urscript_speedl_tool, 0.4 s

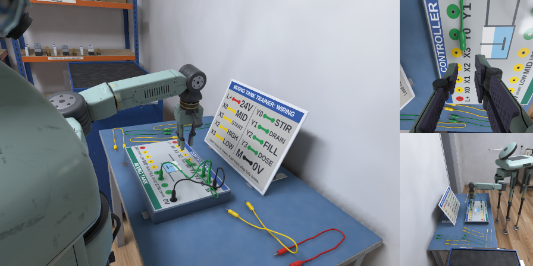R -25 424 812, -5 99 16, -90 3 -44, 25. Base. Camera 560, 3 43 90, 100 -6 0

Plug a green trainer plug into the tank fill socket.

speedl(in_tool([-0.010, 0.000, 0.048, -0.09, -0.10, 0.08]), a=5)
rq_move(202)
set_base([0.000, 0.000, 0.000])
